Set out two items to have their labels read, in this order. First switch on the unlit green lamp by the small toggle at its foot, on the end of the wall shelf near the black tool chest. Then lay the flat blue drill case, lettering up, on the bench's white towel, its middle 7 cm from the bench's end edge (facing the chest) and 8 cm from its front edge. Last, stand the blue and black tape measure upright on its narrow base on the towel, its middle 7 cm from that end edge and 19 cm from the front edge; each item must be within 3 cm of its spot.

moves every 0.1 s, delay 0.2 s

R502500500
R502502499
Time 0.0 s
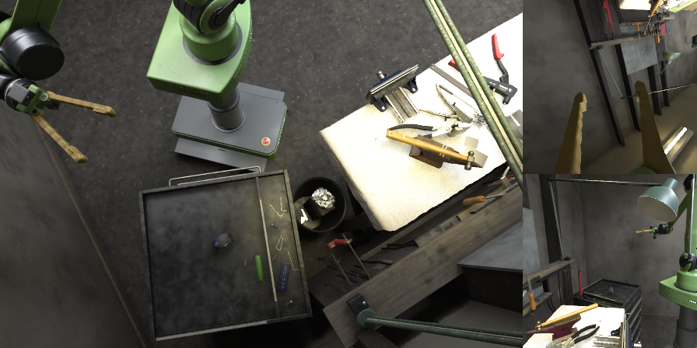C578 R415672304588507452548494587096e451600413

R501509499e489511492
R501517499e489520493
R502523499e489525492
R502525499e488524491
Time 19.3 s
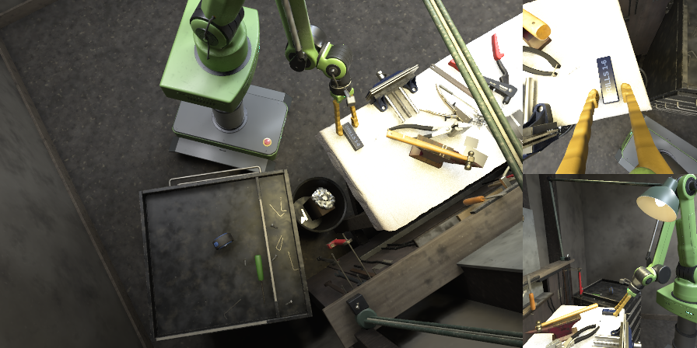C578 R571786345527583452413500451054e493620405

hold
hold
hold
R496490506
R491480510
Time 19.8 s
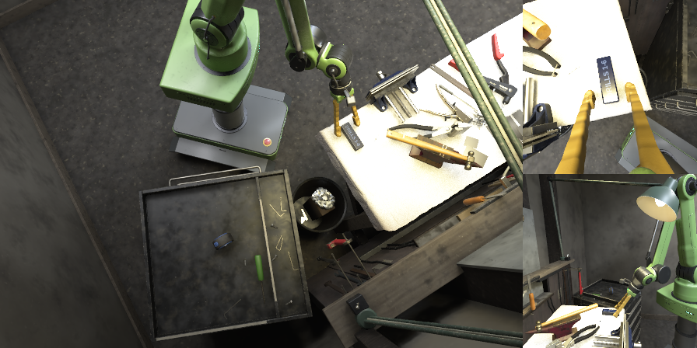C578 R571786345527583452413500451060e493620405

R480472507500501500500
R471471498500503500500
R463478484500507500500
R459489472499512500500
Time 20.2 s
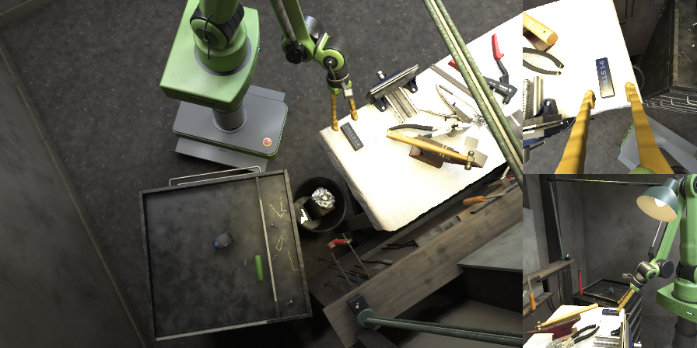C578 R564777347526584452412500453060e475616414

R460498464499516500500
R462502463499519500500
R463504463499520500500
R465506461499520500500
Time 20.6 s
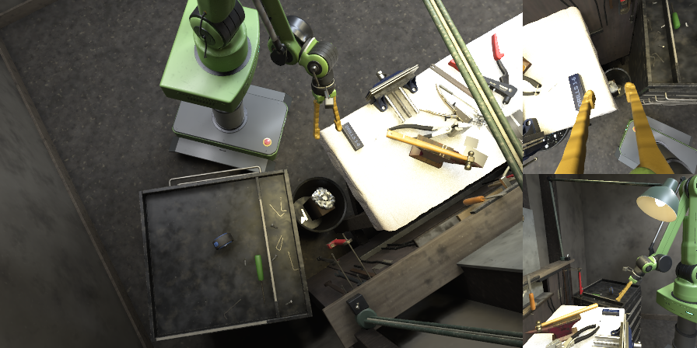C578 R545775333514584447403501476060e469615415

R465507462500520501500
R465507462500520501500
R465507462499520501500
R464507462499520501507
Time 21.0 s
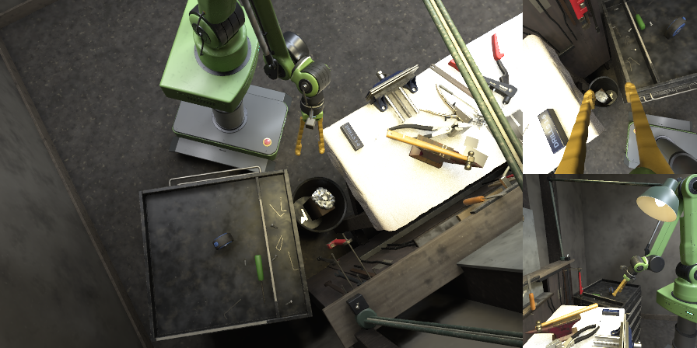C578 R531778317499584445400501504060e474616408

R464507462500520501500
R465507462500520501500
R465507463499520501500
R465507463499520501500
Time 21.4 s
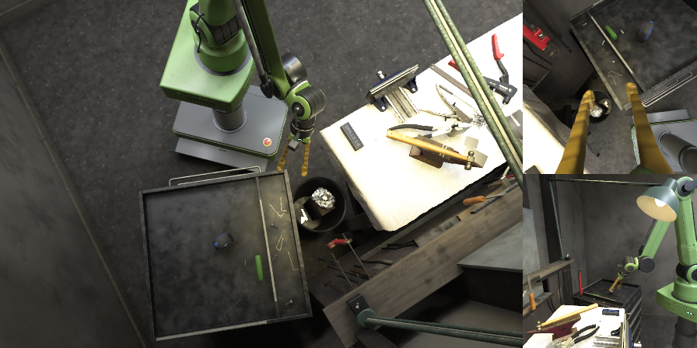C578 R516781302483584448405500532067e479619397

R465508463500520501500
R465508463500520500500
R465509463500520500500
R464510463499519501500
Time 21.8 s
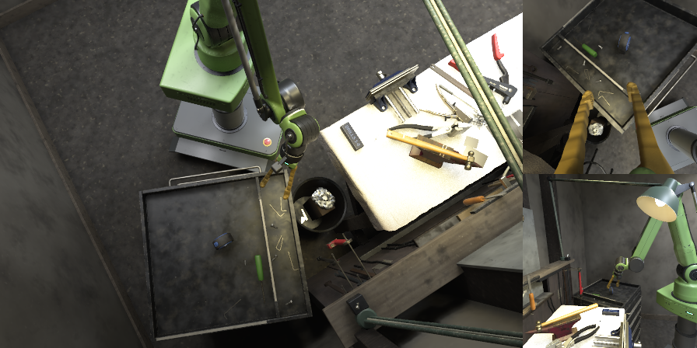C578 R502784287470584456418500557067e482622384

R465512464499519501500
R466514465500519501500
R465517465500519501500
R464521466500518500500
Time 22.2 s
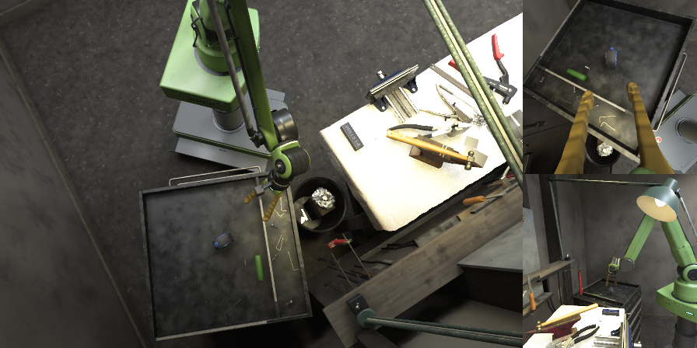C578 R487789272458584466437500577067e482628369

R466526470499514500500
R469530474499509501500
R477528482500504501500
R485522490
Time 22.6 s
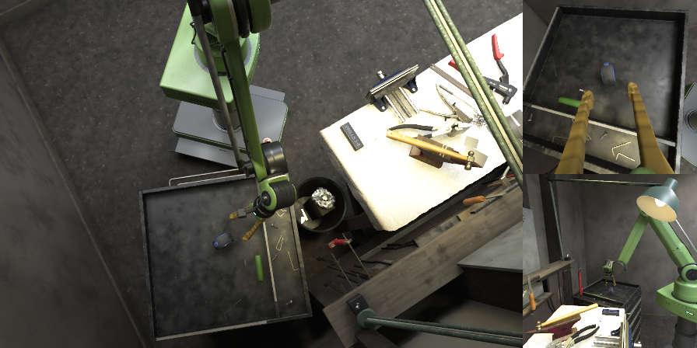C578 R474801260452584473452500588067e481638351

R493512497
R498505499
R499500500
hold
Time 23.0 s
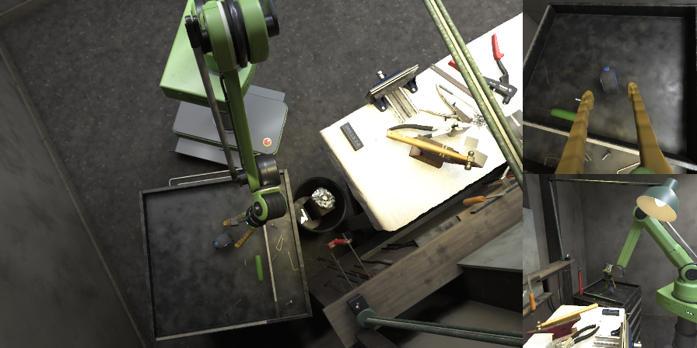C578 R471806258452584474452500588067e481643345

R498500500
R495506498
R490513495
R485521491
R482526489
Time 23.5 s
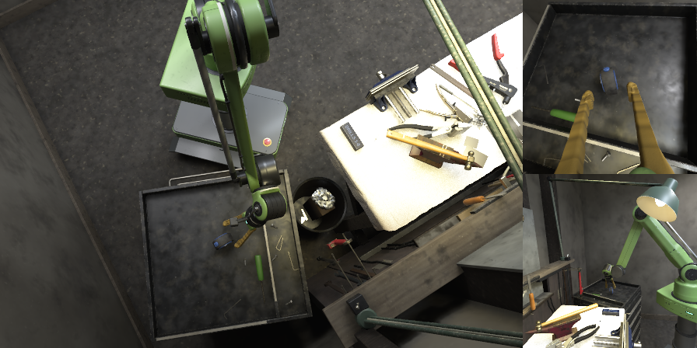C578 R470807258452584474452500588067e481645342

R484526490
R486522493
R489516495
R492512496
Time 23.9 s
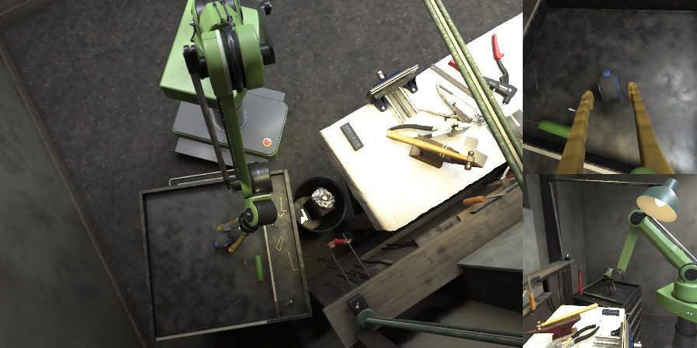C578 R464818253452584474452500588067e479653333

R495507498
hold
hold
R499499500500500499460
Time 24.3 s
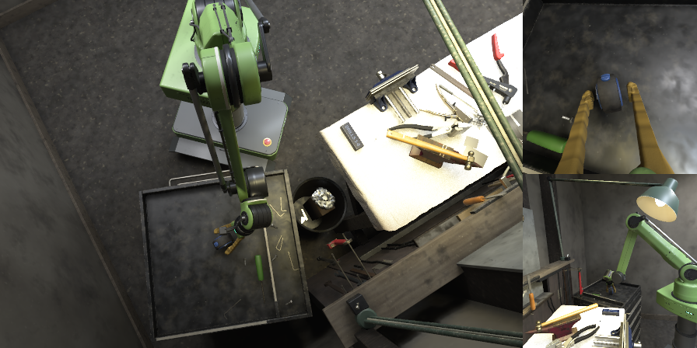C578 R461823252452584474452500587067e478656330

R499499500500500499460
R499499500500500500460
hold
hold
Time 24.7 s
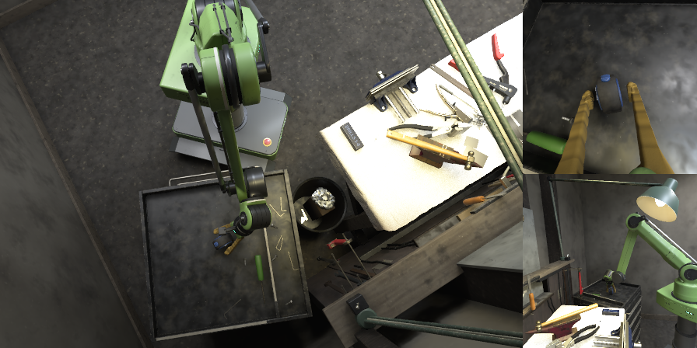C578 R461822252453584474452500588067e478656330

hold
R499500501500500500460
R499500500500500500460
R499500500500500500460
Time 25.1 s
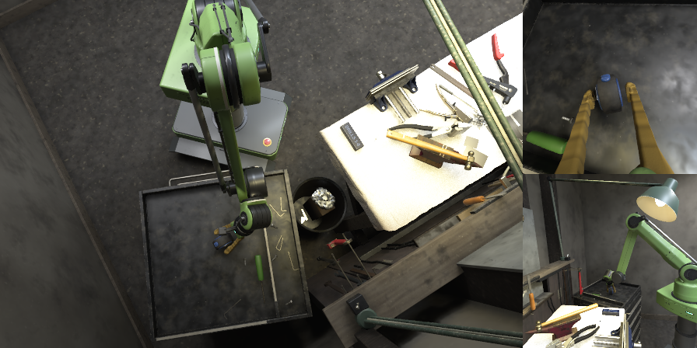C578 R461822252452584474452500588049e478656330

R499499500500500500460
hold
hold
hold
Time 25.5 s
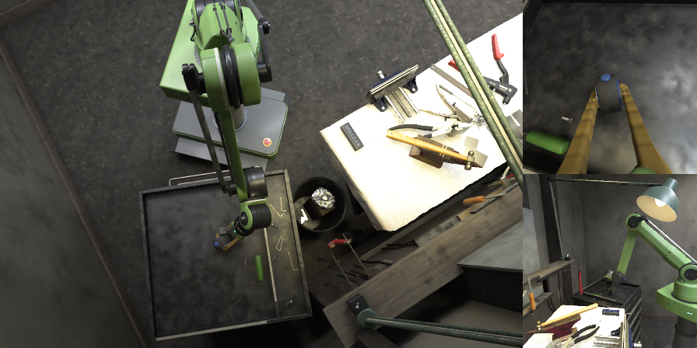C578 R461822252452584474452500588032e478656330

hold
R499489500
R499476500
R501462502
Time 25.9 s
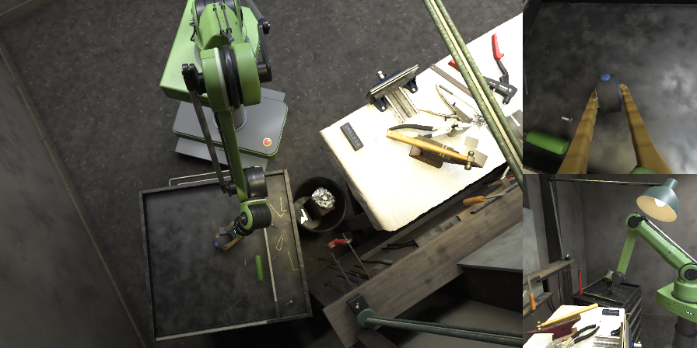C578 R461821252452584474452500588031e478655331

R505453503500498500500
R514451508499495500500
R524454513499491500500
R533462517499486500500
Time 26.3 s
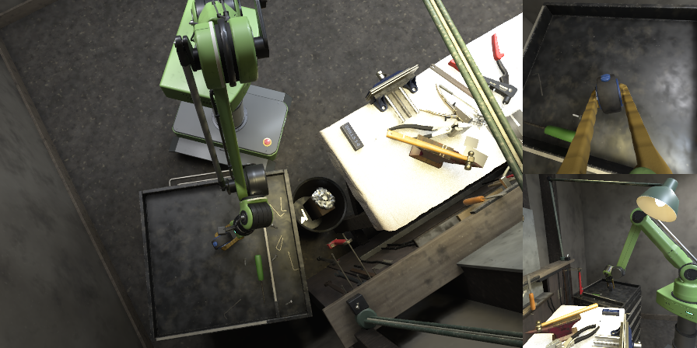C578 R464803254453584473449500586031e476642345

R539469519500483500500
R542476521500482500500
R545481522500481500500
R546484523500481499500
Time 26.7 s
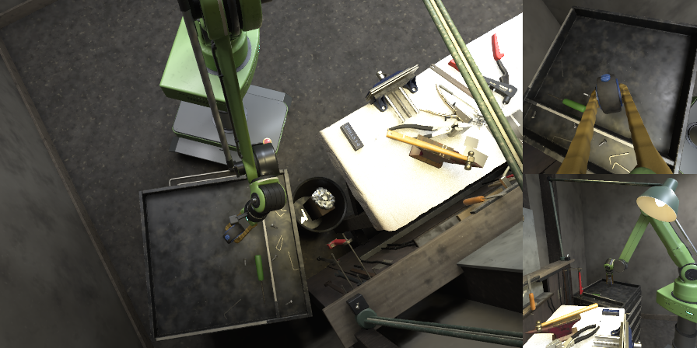C578 R480790261460584463431500573031e479631362

R547486523500481499500
R547488524500481499500
R547488523500481499500
R547488524500481499500
